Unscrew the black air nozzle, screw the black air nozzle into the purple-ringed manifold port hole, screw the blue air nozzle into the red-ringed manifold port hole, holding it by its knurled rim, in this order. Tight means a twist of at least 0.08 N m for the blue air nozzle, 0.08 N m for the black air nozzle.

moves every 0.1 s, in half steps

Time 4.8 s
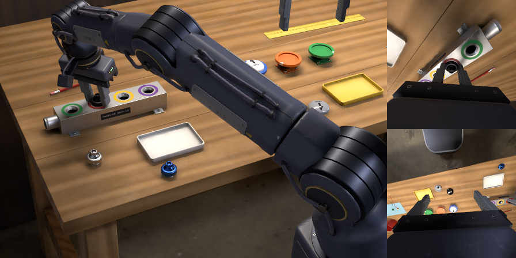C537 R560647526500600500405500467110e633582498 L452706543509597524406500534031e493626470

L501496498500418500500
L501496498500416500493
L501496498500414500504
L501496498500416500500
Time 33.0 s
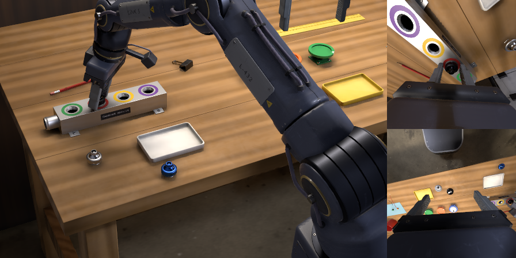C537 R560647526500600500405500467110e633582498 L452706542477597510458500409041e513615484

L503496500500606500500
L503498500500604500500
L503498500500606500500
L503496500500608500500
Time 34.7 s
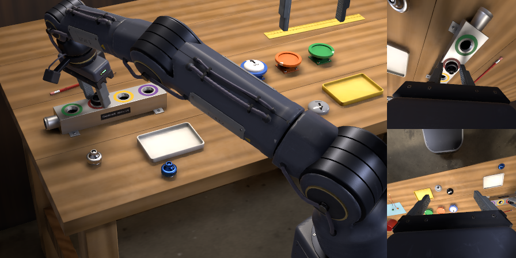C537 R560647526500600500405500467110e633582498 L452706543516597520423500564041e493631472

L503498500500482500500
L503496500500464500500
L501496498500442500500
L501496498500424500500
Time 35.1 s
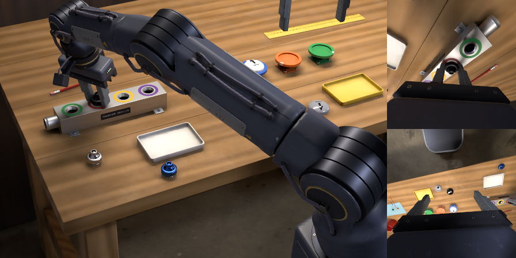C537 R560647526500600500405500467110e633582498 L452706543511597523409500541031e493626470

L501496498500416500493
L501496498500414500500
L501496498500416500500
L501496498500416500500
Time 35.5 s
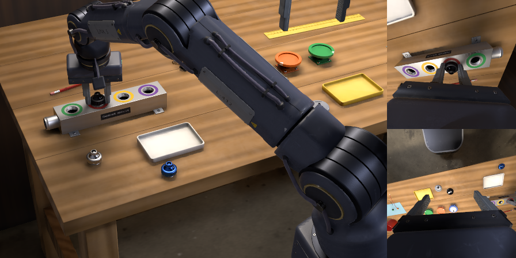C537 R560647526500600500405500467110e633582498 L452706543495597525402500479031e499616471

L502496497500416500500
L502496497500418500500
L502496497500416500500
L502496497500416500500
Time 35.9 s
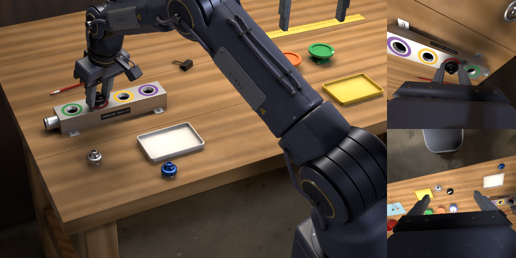C537 R560647526500600500405500467110e633582498 L452706543480597517434500425031e508613478

L502496497500416500500
L502496497500414500500
L502494497500416500500
L502494497500414500500
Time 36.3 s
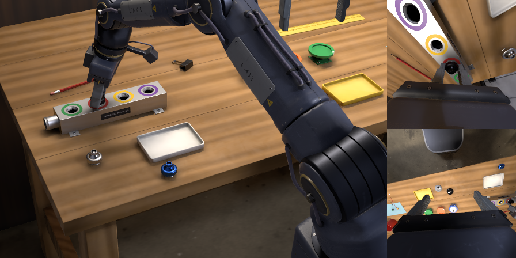C537 R560647526500600500405500467110e633582498 L451706542474597502491500400031e515617487

L504494498500416500500
L504494498500418500500
L504496498500432500500
L504498498500452500500
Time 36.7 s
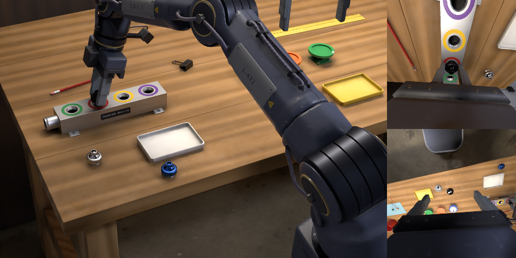C537 R560647526500600500406500467110e633582498 L452705542477597489543500410031e516627493

L502498497500476500500
hold
hold
L509492502
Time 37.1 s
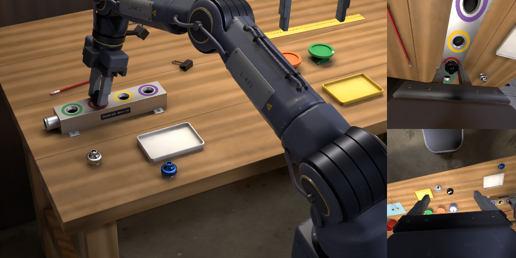C537 R560647526500600500405500467110e633582498 L452705542479597485557500418031e515630493

L520486507502498501500
L542482517500484503500
L562484524499472502500
L572490531500468500500
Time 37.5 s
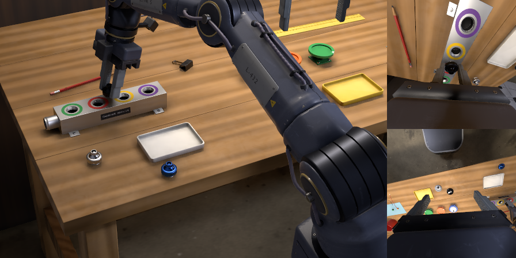C537 R560647526500600500405500467110e633582498 L460702546480597483566500425031e519628496

L572494531500466500500
L573498530500466500500
L573500530500466500500
L554502521500474500500
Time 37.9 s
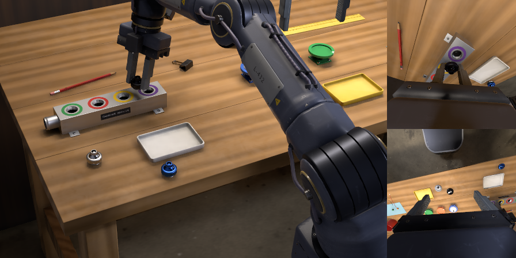C537 R560647526500600500405500467110e633582498 L475702553485596478583501444031e525632500

L532504511501486498500
L515502504501494498500
hold
hold
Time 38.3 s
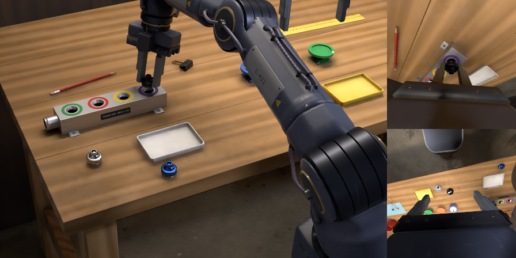C537 R560647526500600500405500467110e633582498 L479702555487597478586500450031e526635501

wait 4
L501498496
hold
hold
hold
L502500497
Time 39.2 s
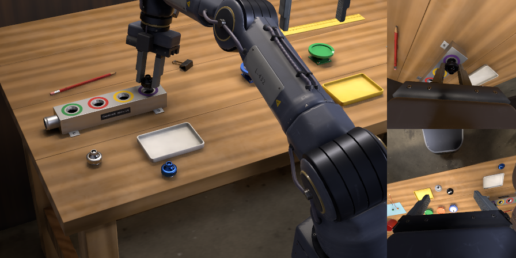C537 R560647526500600500405500467110e633582498 L479703555487597478586500450031e526634501

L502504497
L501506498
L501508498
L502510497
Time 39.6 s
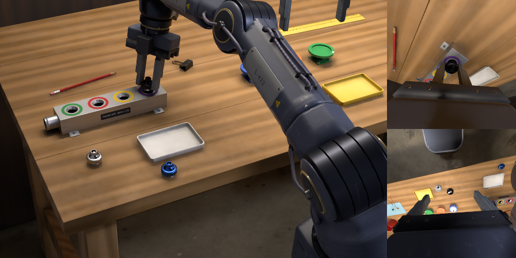C537 R560647526500600500405500467110e633582498 L478704555487597478586500450031e526635501

L502510497
L502506497
hold
hold
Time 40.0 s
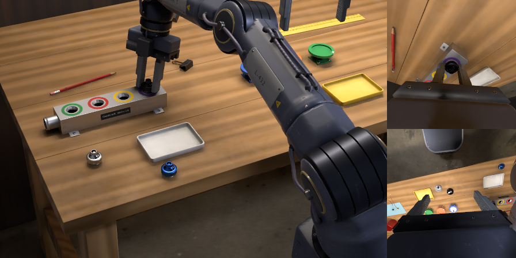C537 R560647526500600500405500467110e633582498 L479705555487597478586500450031e526636501

R501500498 L502502497500518500500
L501502498500538500500
L501502498500558500500
L501502498499576502500
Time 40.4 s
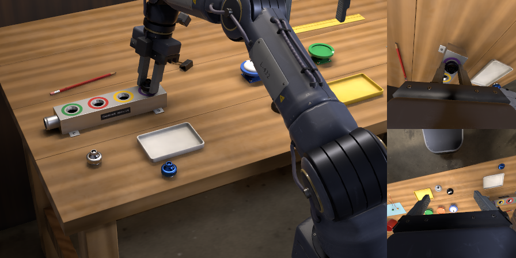C537 R560647526500600500405500467110e633582498 L478706555482597482571500429031e529629500

L501502498499584502500
L501502498498584499500
L501504498498584499500
L501504498498584499500
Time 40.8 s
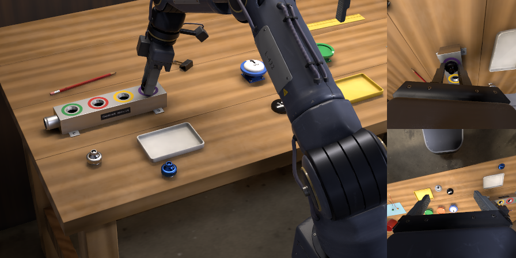C537 R560647526500600500405500467110e633582498 L478706555474597498507500400031e531617496

L501502498500586500500
L503502500500584500500
L503502500498584499500
L504502498498586499500
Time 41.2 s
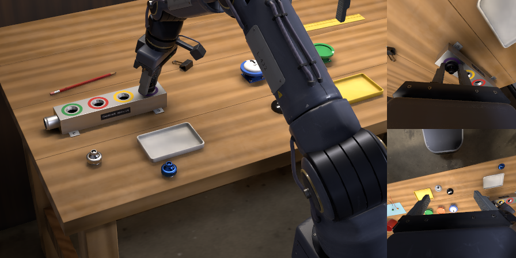C537 R560647526500600500405500467110e633582498 L478706556478597514447500415031e525610489

L504502498500586500500
L504502498499582502500
L504502498499584502500
L504502498498584499500
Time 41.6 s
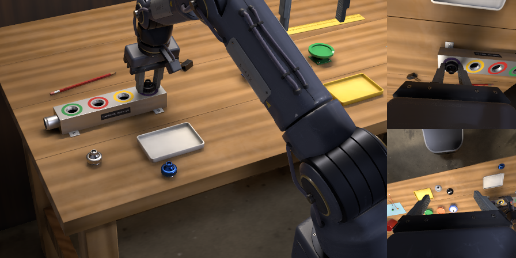C537 R560647526500600500405500467110e633582498 L479706556491596525407500464031e514608481

L505502496498584499500
L505502496499582502500
L505502496499582502500
L505502496500584500500
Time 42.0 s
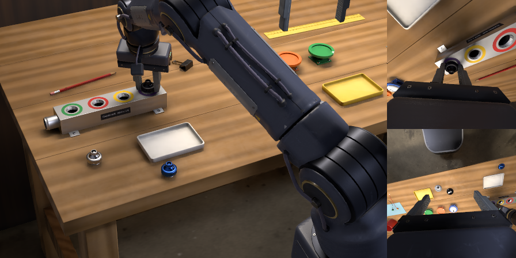C537 R560647526500600500405500467110e633582498 L479706556506597525403500525031e504614476

L504502495500586500500
L504502495500586500500
L504502495500586500500
L504502495499584502500
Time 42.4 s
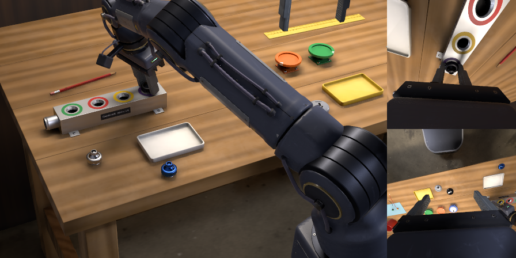C537 R560647526500600500405500467110e633582498 L479706556519596518431500572031e499624477

L504502495499584502500
L504502495500582500500
L502502494500568500500
L502502494500548500500
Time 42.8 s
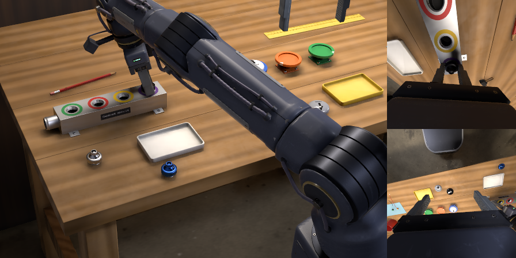C537 R560647526500600500406500467110e633582498 L480706555526596504487500599031e501636484

L501502496500526500500
hold
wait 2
L502498497500500500500
hold
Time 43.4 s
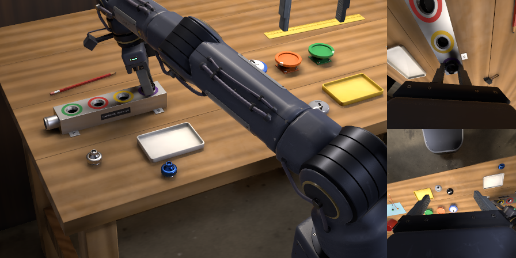C537 R560647526500600500405500467110e633582498 L480706555526596502494500600031e503639487

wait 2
L502500497500498500510
L502502497500492500500
L502502497500476500500
L502502497500454500500
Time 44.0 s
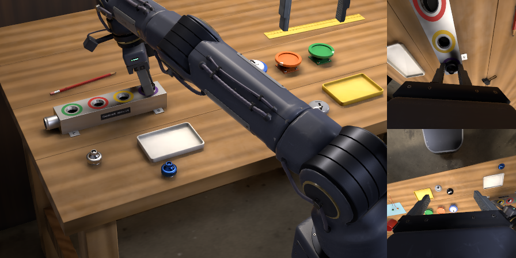C537 R560647526500600500405500467110e633582498 L480706555526596503486500599038e502637485

L501498498502426501500
L498498499499404502500
L501498498500396500500
L504498501500394500500
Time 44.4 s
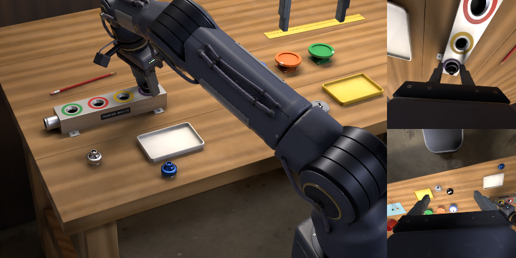C537 R560647526500600500405500467110e633582498 L479706556520597516436500577041e499624477

L501498498500394500500
L500498497500396500500
L500498497500394500500
L502496501500392500500
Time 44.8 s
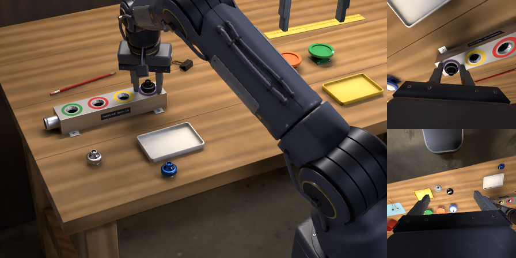C537 R560647526500600500406501467110e633582498 L479706555500597526400500498041e506612476

L502496501500394500500
L501496498500396500500
L500496497502396501500
L501496498502394501500
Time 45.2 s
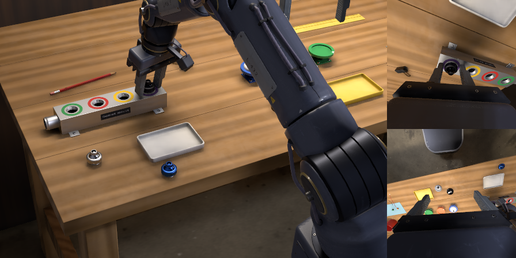C537 R560647526500600500405500467110e633582498 L479706555482597518430500428041e520608485

L501496498500392500500
L501498498500392500500
L501498498499394502500
L502498497499396502500
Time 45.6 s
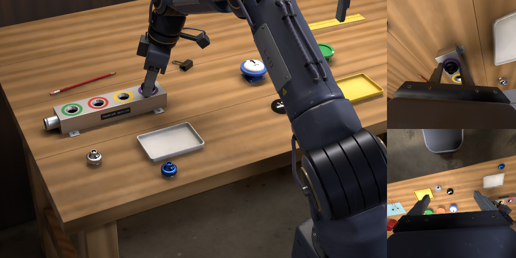C537 R560647526500600500405500467110e633582498 L478706555474597499504500400041e531615495

L502498497500396500500
L501498496500400500500
L501498496500418500500
L502498497502438501500
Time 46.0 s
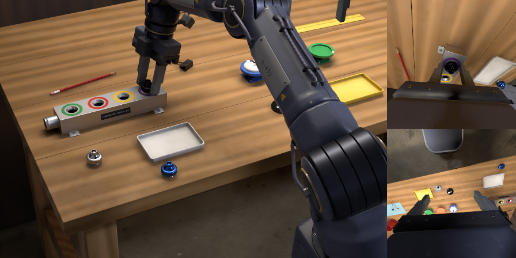C537 R560647526500600500405500467110e633582498 L479706555482597482569499428041e529629501

L502498497502462501500
L502498497500478500500
hold
L501498498500498500500
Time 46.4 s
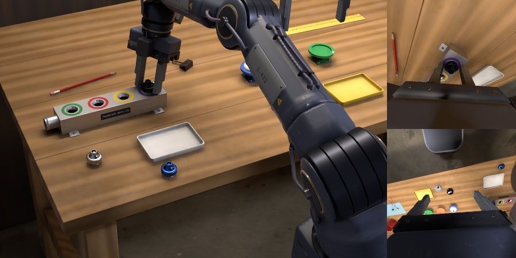C537 R560647526500600500405500467110e633582498 L479706555485597479582500443041e527634501

hold
hold
L502498497500502500485
L502498497500504500500
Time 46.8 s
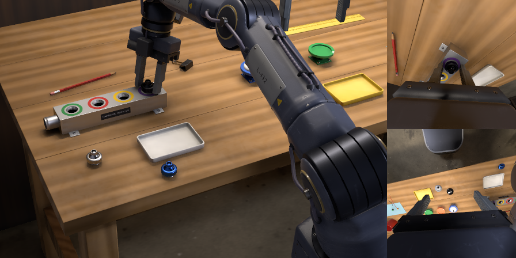C537 R560647526500600500405500467110e633582498 L479706555485597479582500442041e527634501

L503498500500520500500
L503498500502538501500
L501496498502560501500
L501496498500578500500
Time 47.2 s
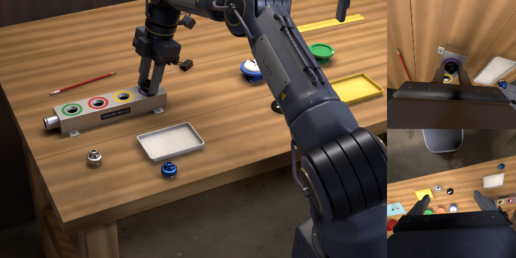C537 R560647526500600500405500467110e633582498 L478706555479597486556500417031e530627500

L501496498500584500500
L501496498500586500493
L501498498500588500500
L502498497500586500500
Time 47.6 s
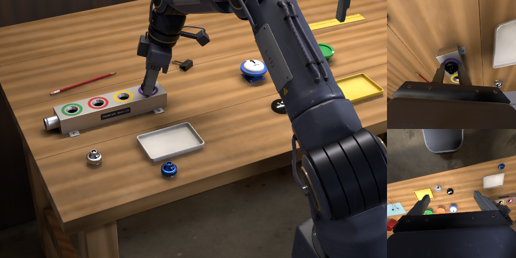C537 R560647526500600500405500467110e633582498 L478706555474597502494501400031e531615495

L504498498500586500500
L504498498498588499500
L504498498498588499500
L504498498500586500500
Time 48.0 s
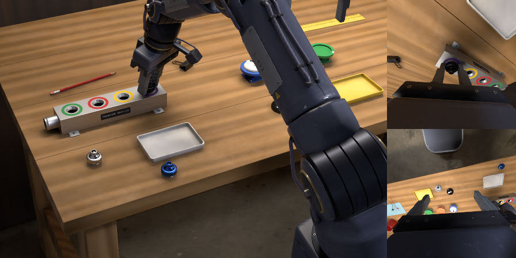C537 R560647526500600500405500467110e633582498 L479706556480596518434501425031e523608487

L504498498500584500500
L504498498497586500500
L505498496497586500500
L505498496500588500500
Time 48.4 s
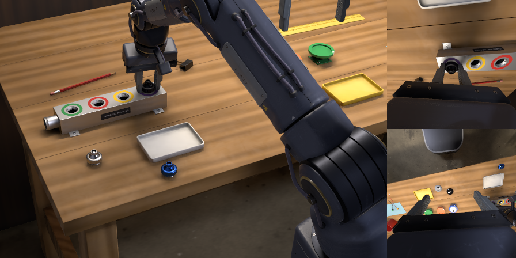C537 R560647526500600500405500467110e633582498 L479706556495597526402500480031e511609479

L504498495500586500500
L504498495500586500500
L504498495499586502500
L504498495499588502500
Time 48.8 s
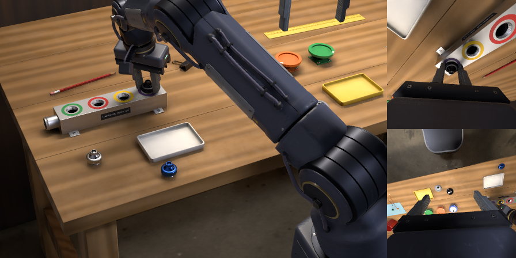C537 R560647526500600500405500467110e633582498 L479706556511597523410500544031e502617475

L504498495500588500500
L504498495500588500500
R504498498 L504498495500586500500
L504498495500584500500
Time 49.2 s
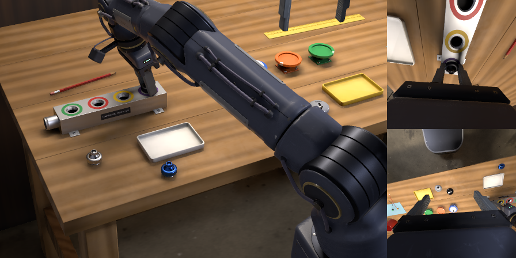C537 R560647526500600500405500467110e634582498 L479706556523597513449500586031e499628479

L502498497500566500500
L502498497500550500500
L501498496502526501500
hold
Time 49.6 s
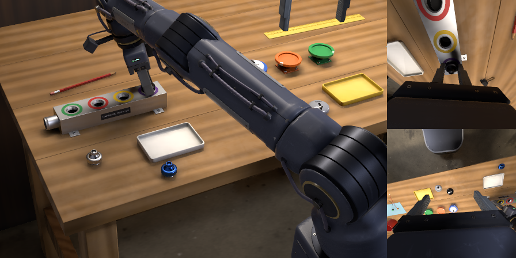C537 R560647526500600500406500467110e633582498 L480706555526596504485500599031e502636485

hold
L502498497500500500500
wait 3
L504498498500500500500
hold
hold
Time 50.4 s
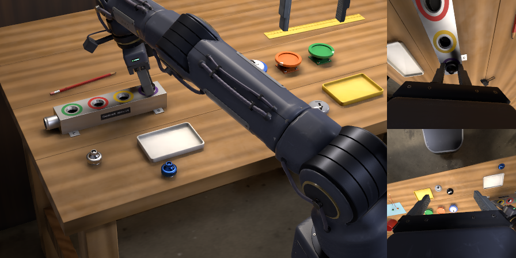C537 R560647526500600500406500467110e633582498 L480706555526596504486500599031e502637485

hold
L502498497500500500510
L502498497500498500500
L501498496499492502500
L502498497499476502500
L501496498500456500500
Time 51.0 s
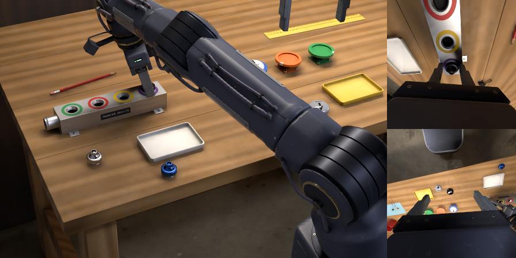C537 R560647526500600500405500467110e633582498 L479706555525597506473501596041e501635484

L501496498500428500500
L502496501502408501500
L503496500502398501500
L503496500500398500500
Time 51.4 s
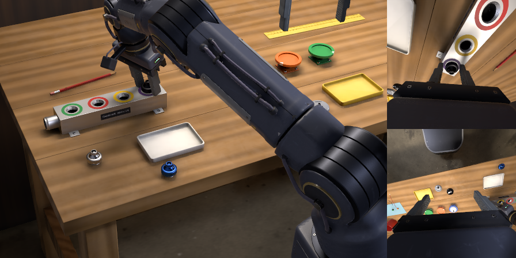C537 R560647526500600500405500467110e633582498 L479706555515597521418500558041e500622476

L502496501500398500500
L500498500500396500500
L501498498500396500500
L501496498500398500500
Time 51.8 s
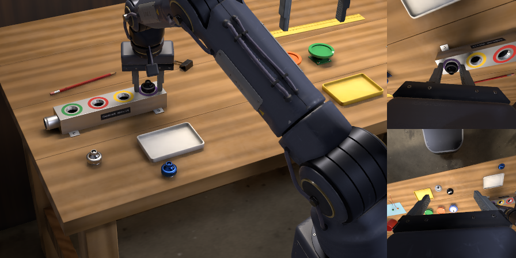C537 R560647526500600500405500467110e633582498 L479706556496597525401500484041e507611477

L501496498500398500500
L501498498500396500500
L501498498500396500500
L500496497500396500500
